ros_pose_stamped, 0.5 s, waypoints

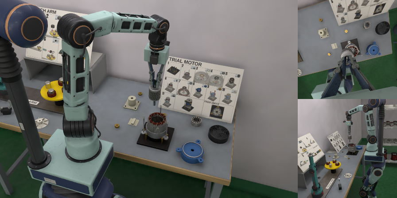R 367 -205 319, 1 0 -100, 1 -100 0, 11. Base. Camera -639 -455 1057, 75 21 -63, 29 -96 3
pose: {position: {x: 0.3667, y: -0.2054, z: 0.3195}, orientation: {x: 1.000, y: 0.003, z: 0.004, w: 0.001}}
gripper: {position: 0.0114}
base: {forward: 0.0000, left: 0.0000, turn_left: 0.000}

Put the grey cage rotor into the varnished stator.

pose: {position: {x: 0.3415, y: -0.2293, z: 0.2638}, orientation: {x: 1.000, y: 0.004, z: 0.004, w: 0.002}}
gripper: {position: 0.0001}
base: {forward: -0.0002, left: 0.0001, turn_left: 0.000}
